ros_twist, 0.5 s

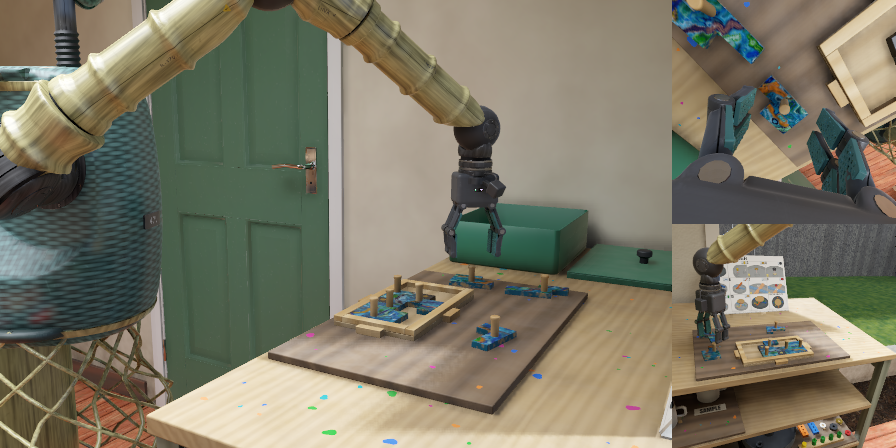R 806 136 89, 0 0 -100, -96 -27 0, 72. Base. Camera 793 -1139 370, -20 96 -18, 98 20 -1

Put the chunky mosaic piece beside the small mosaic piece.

twist: {linear: {x: 0.001, y: 0.000, z: -0.034}, angular: {x: -0.01, y: -0.01, z: 0.00}}
gripper: {position: 0.033}
cmd_vel: {linear: {x: 0.000, y: 0.000}, angular: {z: 0.000}}
